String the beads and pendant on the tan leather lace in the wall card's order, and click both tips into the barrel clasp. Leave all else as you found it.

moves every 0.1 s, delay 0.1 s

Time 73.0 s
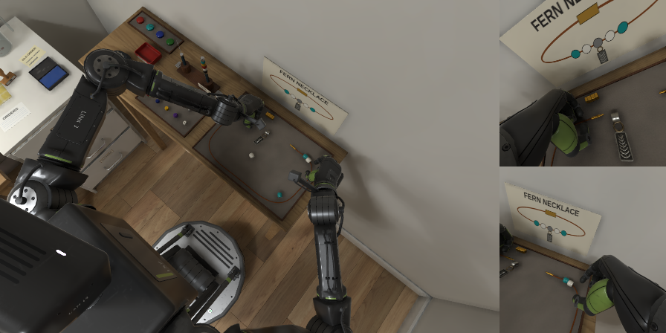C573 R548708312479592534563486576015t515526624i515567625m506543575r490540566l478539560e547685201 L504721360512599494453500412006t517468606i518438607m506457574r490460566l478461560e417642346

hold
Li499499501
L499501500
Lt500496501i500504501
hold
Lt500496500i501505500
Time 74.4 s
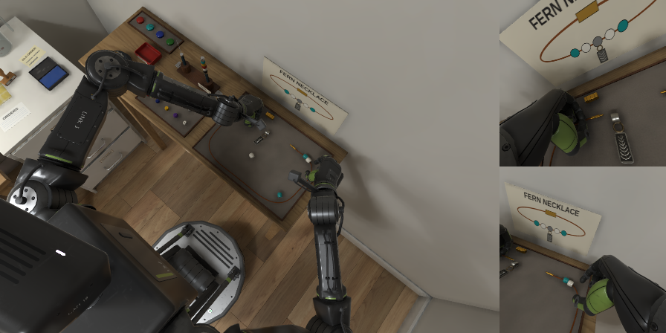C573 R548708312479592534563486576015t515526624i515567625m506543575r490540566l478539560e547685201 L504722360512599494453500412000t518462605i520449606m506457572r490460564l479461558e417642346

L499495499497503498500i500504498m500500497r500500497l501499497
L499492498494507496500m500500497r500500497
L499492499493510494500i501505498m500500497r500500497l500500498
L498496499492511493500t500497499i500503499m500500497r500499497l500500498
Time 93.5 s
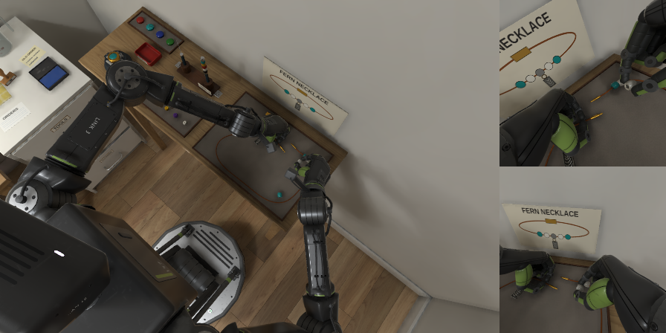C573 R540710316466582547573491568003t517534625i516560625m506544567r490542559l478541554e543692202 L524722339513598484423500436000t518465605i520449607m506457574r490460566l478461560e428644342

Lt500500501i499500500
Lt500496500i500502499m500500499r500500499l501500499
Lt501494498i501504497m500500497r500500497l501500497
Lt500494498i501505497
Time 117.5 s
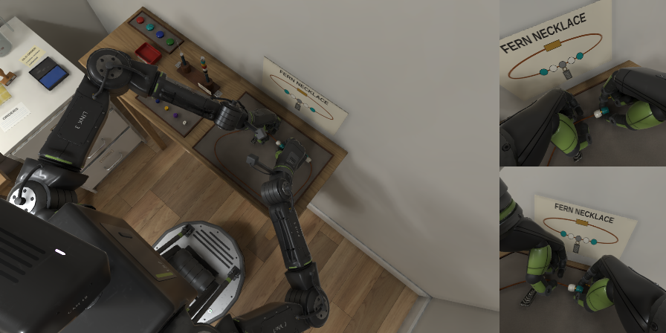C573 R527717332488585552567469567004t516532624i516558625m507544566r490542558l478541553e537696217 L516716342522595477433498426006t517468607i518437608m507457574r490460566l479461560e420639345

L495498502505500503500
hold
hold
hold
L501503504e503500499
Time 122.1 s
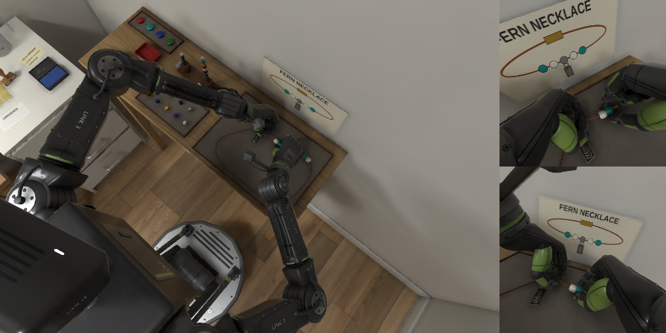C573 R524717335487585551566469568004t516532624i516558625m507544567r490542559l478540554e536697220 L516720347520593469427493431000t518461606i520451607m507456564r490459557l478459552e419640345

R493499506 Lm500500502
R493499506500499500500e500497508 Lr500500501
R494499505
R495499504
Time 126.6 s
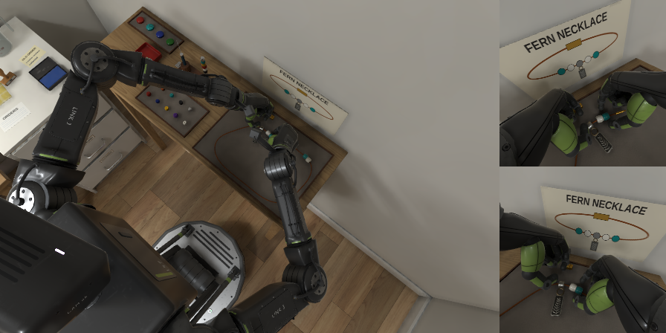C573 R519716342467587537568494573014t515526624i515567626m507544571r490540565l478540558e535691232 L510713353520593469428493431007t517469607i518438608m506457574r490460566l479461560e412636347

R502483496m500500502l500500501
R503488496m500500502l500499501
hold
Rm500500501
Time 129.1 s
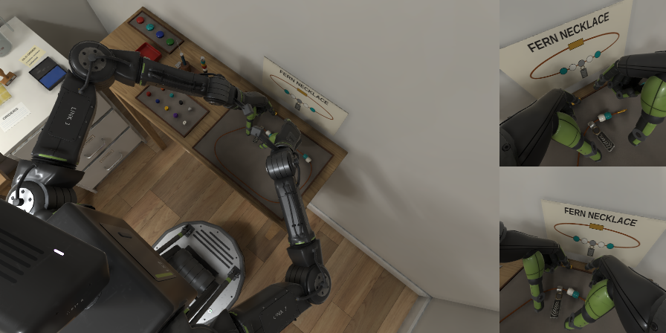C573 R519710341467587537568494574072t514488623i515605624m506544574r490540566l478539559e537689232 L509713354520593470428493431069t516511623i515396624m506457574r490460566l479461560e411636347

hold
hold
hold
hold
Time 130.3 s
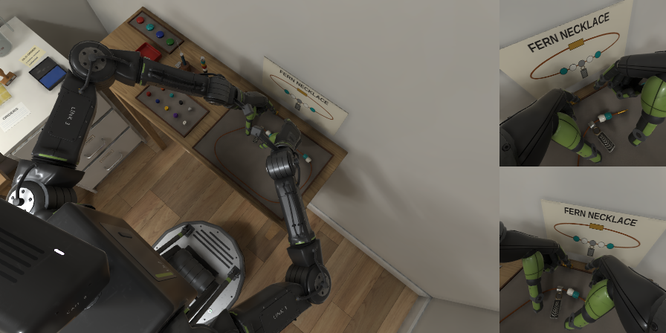C573 R519710341467587537567494574072t514488623i515605624m506544574r490540566l478539559e537689232 L509713354520593470428494431072t516512623i515392623m506457574r490460566l479461560e411636347

hold
L499500498i500502501
hold
hold
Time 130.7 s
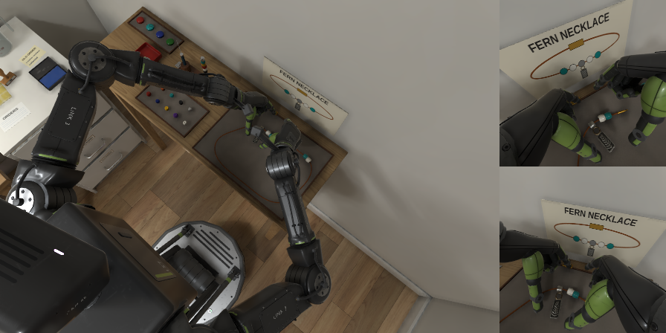C573 R519710341467587537567494574072t514488623i515605624m506544574r490540566l478539559e537689232 L509713354520593470428494431071t516512623i515395624m506457574r490460566l479461560e411636347

hold
hold
Li500499500
hold
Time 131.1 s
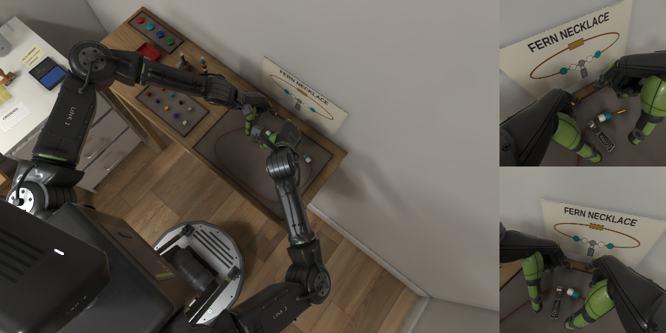C573 R519710341467587537568494574072t514488623i515605624m506544574r490540566l478539559e537689232 L509713354520593470428493431070t516512623i515396624m506457574r490460566l479461560e411636347

Li500498499
hold
Li500496499
Li500494498
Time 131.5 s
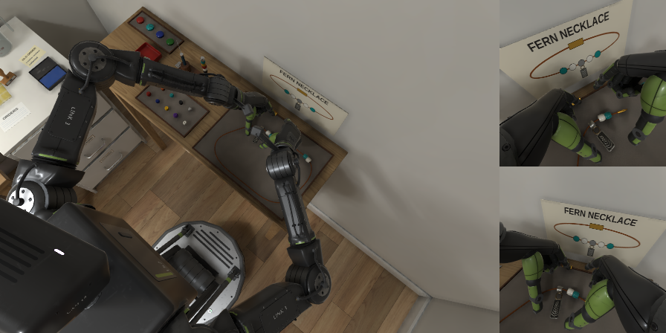C573 R520710341467587537568494574072t514488623i515605624m506544574r490540566l478539559e537689232 L509713354520593469428493431069t516512623i515398625m506457574r490460566l479461560e411636347

hold
Li500496499
hold
Li499500500
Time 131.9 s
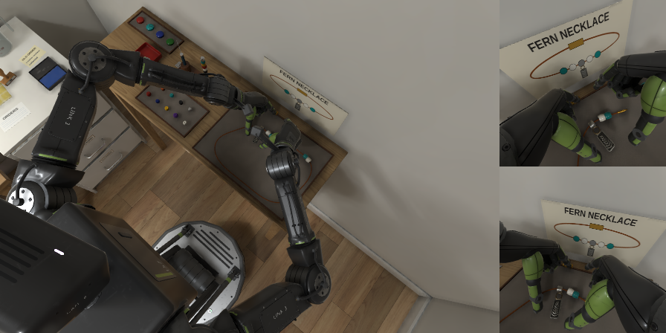C573 R520710341467587537567494574072t514488623i515605624m506544574r490540566l478539559e537689232 L509713354520593470428493431072t516512623i516393623m506457574r490460566l479461560e411636347

hold
hold
hold
Li500501500
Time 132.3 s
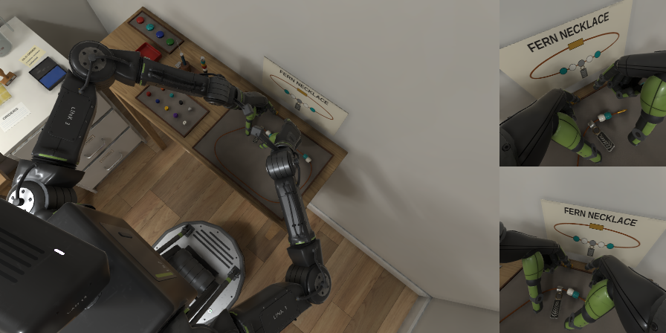C573 R519710341467587537568494574072t514488623i515605624m506544574r490540566l478539559e537689232 L509713354520593470427493431073t516512623i515392623m506457574r490460566l479461560e411636347

Li500502501
hold
hold
Li499502501
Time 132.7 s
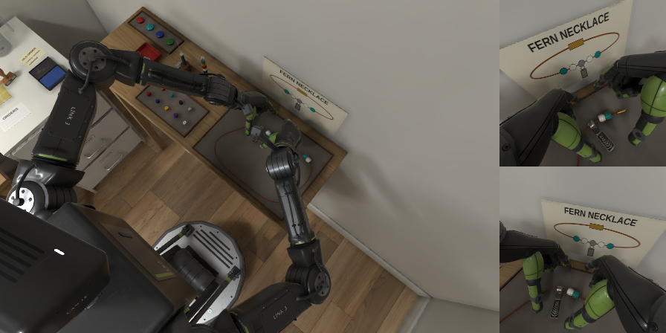C573 R519710341467587537567494574072t514488623i515605624m506544574r490540566l478539559e537689232 L509713354520593470428493431072t516512623i515393623m506457574r490460566l479461560e411636347

Li499502501
hold
hold
hold
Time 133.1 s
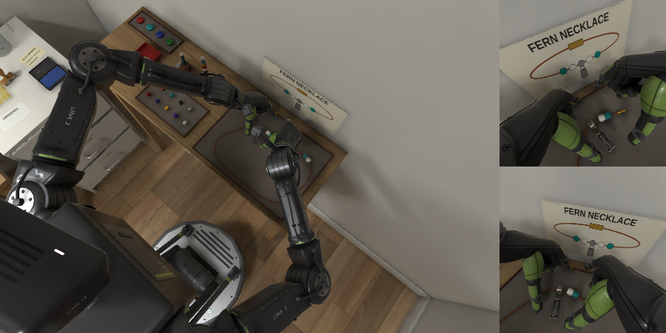C573 R519710341467587537568494574072t514488623i515605624m506544574r490540566l478539559e537689232 L509713354520593470427493431071t516512623i515395624m506457574r490460566l479461560e411636347

hold
hold
Li500499499
hold
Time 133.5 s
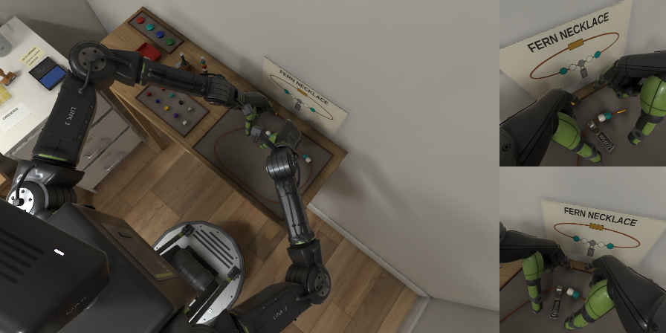C573 R520710341467587537568494574072t514488623i515605624m506544574r490540566l478539559e537689232 L509713354520593470427493431071t516512623i515396624m506457574r490460566l479461560e411636347

Li500498499
Li500497499
hold
Li500499500
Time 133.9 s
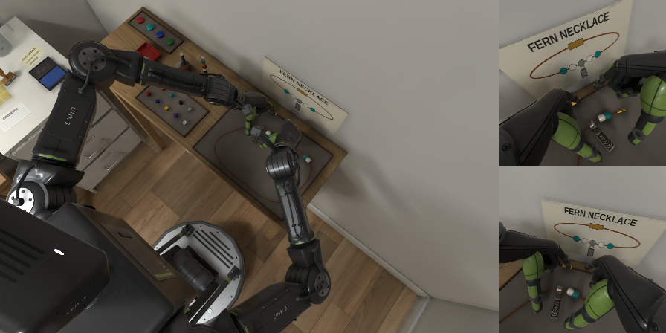C573 R519710341467587537568494574072t514488623i515605624m506544574r490540566l478539559e537689232 L509713354520593470428493431070t516512623i515396624m506457574r490460566l479461560e411636347

Li500501500
Li499503501
Li499503501
Li499503501
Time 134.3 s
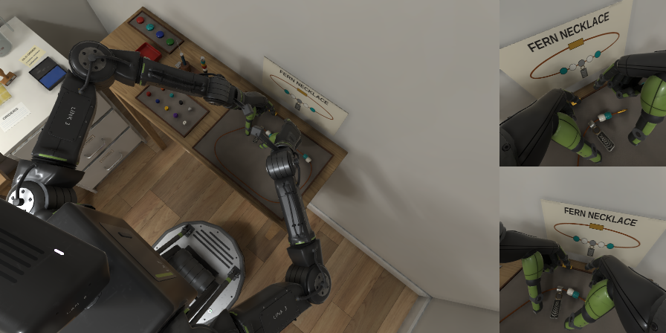C573 R519710341467587537567494574072t514488623i515605624m506544574r490540566l478539559e537689232 L509713354520593470428493431070t516512623i516398624m506457574r490460566l479461560e411636347

Li500503501
Li500499500
Li500495499
Li500494499
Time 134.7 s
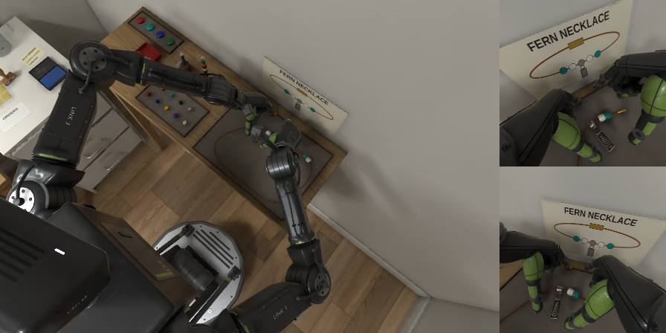C573 R519710341467587537567494574072t514488623i515605624m506544574r490540566l478539559e537689232 L509713354520593469428493431068t516512623i515400625m506457574r490460566l479461560e411636347

Li501494498
hold
Li500496499
hold
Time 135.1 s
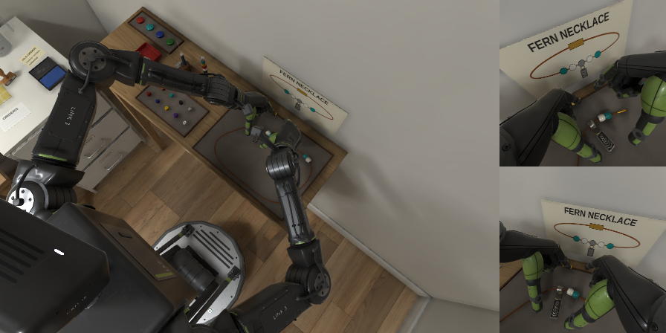C573 R520710341467587537568494574072t514488623i515605624m506544574r490540566l478539559e537689232 L509713354520593470428493431070t516512623i516396624m506457574r490460566l479461560e411636347

Li500496499
hold
hold
Li500501500
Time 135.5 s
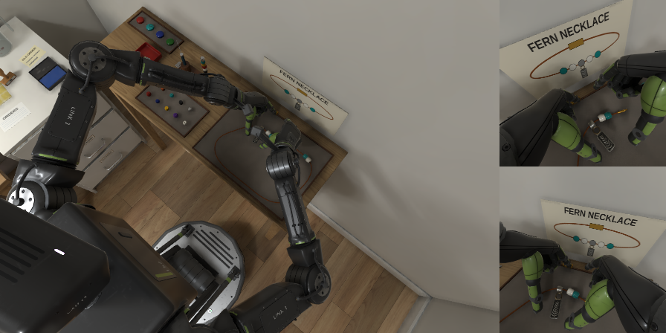C573 R520710341467587537568494574072t514488623i515605624m506544574r490540566l478539559e537689232 L509713354520593470428493431072t516512623i516393623m506457574r490460566l479461560e411636347

hold
hold
Li499497499
Li499495498
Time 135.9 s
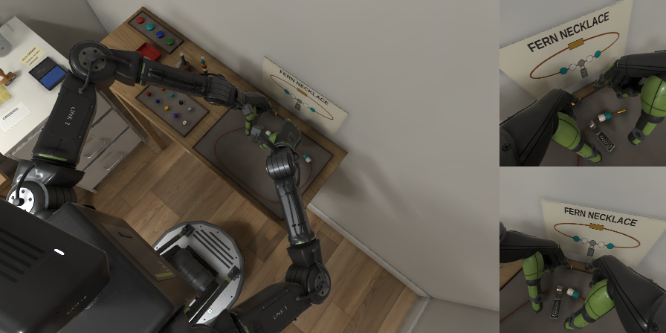C573 R519710341467587537567494574072t514488623i515605624m506544574r490540566l478539559e537689232 L509713354520593469428493431070t516512623i516397625m506457574r490460566l479461560e411636347

hold
Li500496499
hold
hold
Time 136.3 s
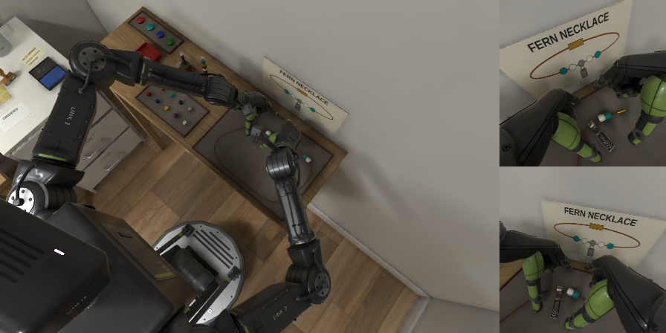C573 R520710341467587537568494574072t514488623i515605624m506544574r490540566l478539559e537689232 L509713354520593470427493431072t516512623i515394623m506457574r490460566l479461560e411636347

hold
Li499501501
Li499502501
Li499503501
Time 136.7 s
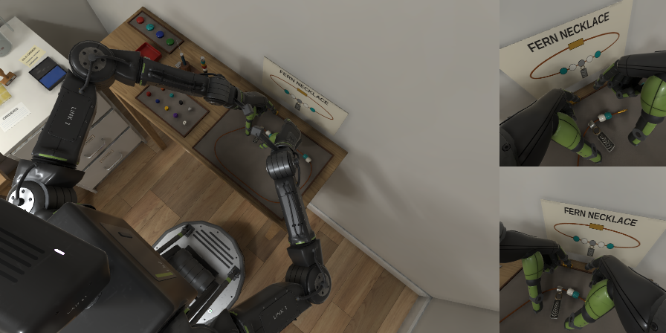C573 R520710341467587537568494574072t514488623i515605624m506544574r490540566l478539559e537689232 L509713354520593470428493431073t516512623i515391622m506457574r490460566l479461560e411636347

Li500503501
Li500503501
hold
Li500502501
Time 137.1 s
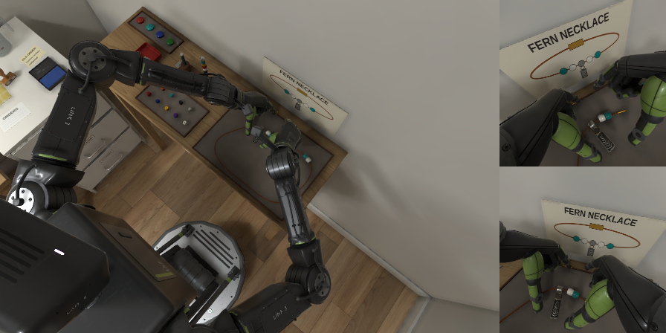C573 R519710341467587537567494574072t514488623i515605624m506544574r490540566l478539559e537689232 L509713354520593470428494431071t516512623i515394624m506457574r490460566l479461560e411636347

hold
hold
hold
Li500499500
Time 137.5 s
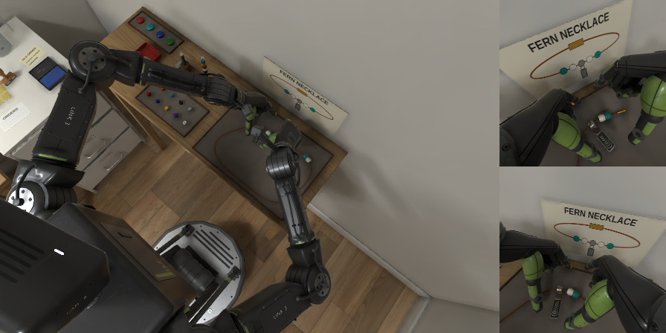C573 R520710341467587537568494574072t514488623i515605624m506544574r490540566l478539559e537689232 L509713354520593470428493431071t516512623i515396624m506457574r490460566l479461560e411636347

hold
Li500498499
Li499497499
hold
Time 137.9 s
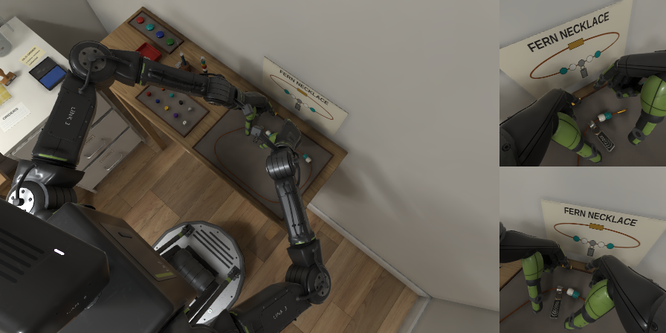C573 R519710341467587537568494574072t514488623i515605624m506544574r490540566l478539559e537689232 L509713354520593470428493431070t516512623i515397625m506457574r490460566l479461560e411636347

Li499495498
Li500496498
hold
hold
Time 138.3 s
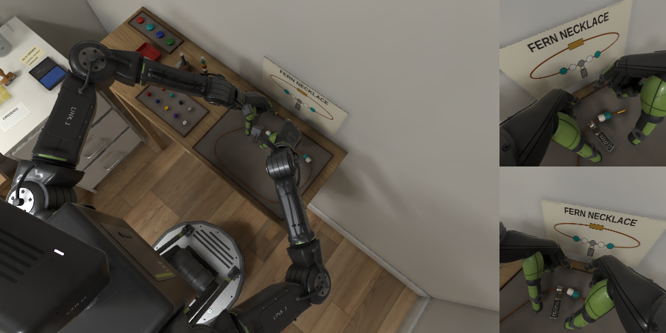C573 R520710341467587537567494574072t514488623i515605624m506544574r490540566l478539559e537689232 L509713354520593470427493431071t516512623i515396624m506457574r490460566l479461560e411636347

Li500496498
Li500495498
Li500494498
hold
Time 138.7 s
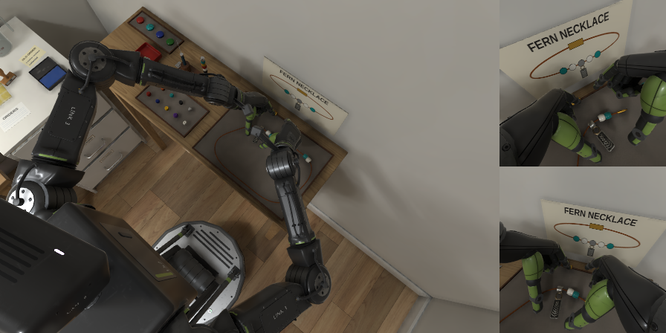C573 R519710341467587537567494574072t514488623i515605624m506544574r490540566l478539559e537689232 L509713354520593470428493431070t516512623i515396624m506457574r490460566l479461560e411636347

hold
hold
Li499500500
Li499501500
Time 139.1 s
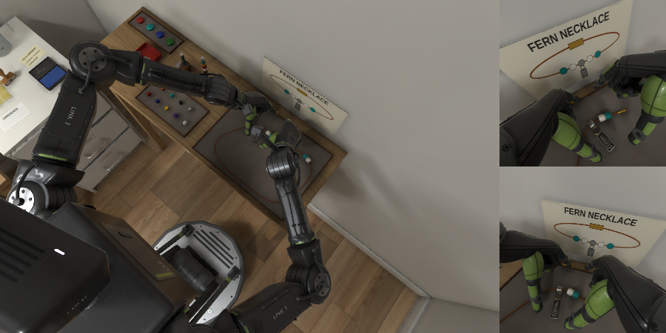C573 R520710341467587537568494574072t514488623i515605624m506544574r490540566l478539559e537689232 L509713354520593469428493431073t516512623i515391622m506457574r490460566l479461560e411636347

Li499502501
hold
Li500503501
hold
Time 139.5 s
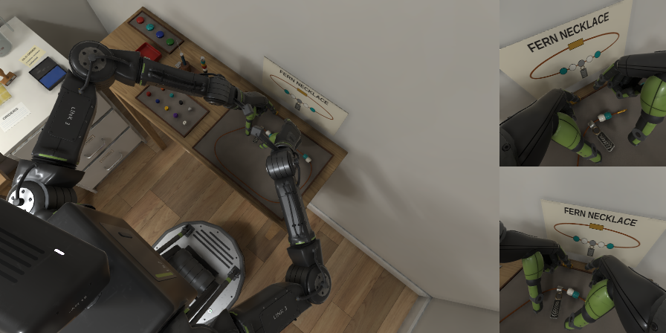C573 R519710341467587537567494574072t514488623i515605624m506544574r490540566l478539559e537689232 L509713354520593470427493431073t516512623i515392623m506457574r490460566l479461560e411636347

Li500503501
hold
Li500502501
hold
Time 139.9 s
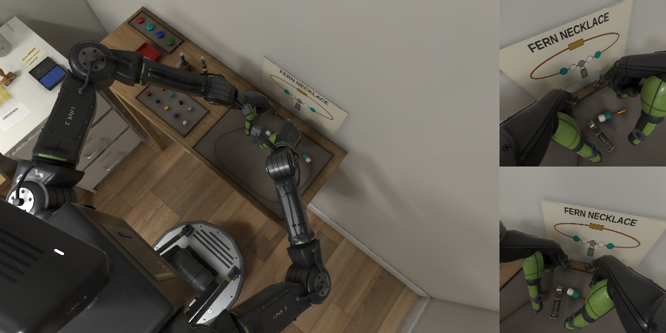C573 R519710341467587537568494574072t514488623i515605624m506544574r490540566l478539559e537689232 L509713354520593470428494431071t516512623i515395624m506457574r490460566l479461560e411636347

Li500501500
hold
hold
Li500496499
